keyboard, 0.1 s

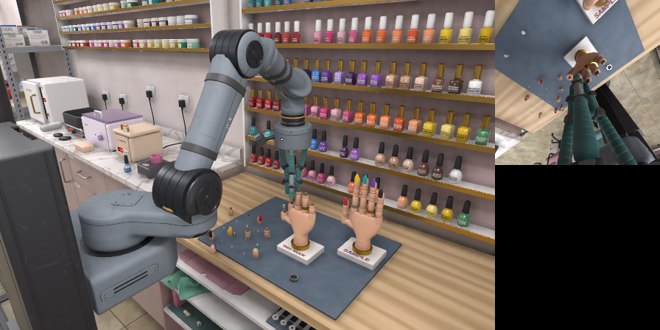R 119 425 885, 2 100 0, 75 -1 -66, 16. Base. Camera 620, -1 36 93, 100 2 0

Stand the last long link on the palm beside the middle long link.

> f3 s1 x6
